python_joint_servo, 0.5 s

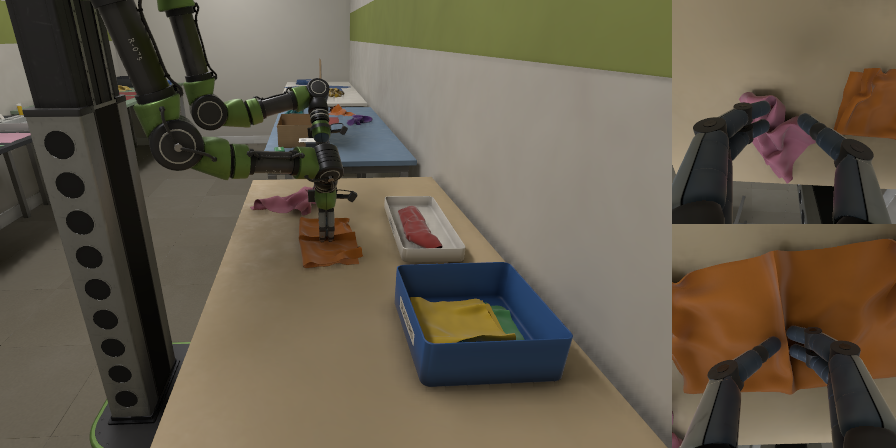R joints -21 6 76 40 -72 99, 464 -2 18, 1 0 -100, 4 -100 0, 7, tips 0 -12 145, 12 12 146, -12 13 146. L joints 18 1 101 41 -107 81, 469 272 131, 8 0 -100, 0 -100 0, 30, tips 0 24 146, 12 -23 147, -12 -23 147. Torso joints 732. Base. Camera 438 -1074 524, 5 91 -40, 100 -5 0
right.servo_j([-0.366, 0.107, 1.326, 0.694, -1.249, 1.734])
right.gripper.move(0.007)
right.move_thumb(0.000, -0.012, 0.145)
right.move_index(0.012, 0.012, 0.146)
right.move_middle(-0.012, 0.013, 0.146)
left.servo_j([0.319, 0.021, 1.758, 0.723, -1.867, 1.412])
left.gripper.move(0.030)
left.move_thumb(0.000, 0.024, 0.146)
left.move_index(0.012, -0.023, 0.147)
left.move_middle(-0.012, -0.023, 0.147)
torso.move(0.732)
base.move(0.000, 0.000, 0.000)

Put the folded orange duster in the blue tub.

right.servo_j([-0.365, 0.108, 1.319, 0.694, -1.247, 1.730])
right.gripper.move(0.000)
right.move_thumb(0.000, -0.009, 0.146)
right.move_index(0.012, 0.003, 0.147)
right.move_middle(-0.012, 0.006, 0.147)
left.move_middle(-0.012, -0.024, 0.147)
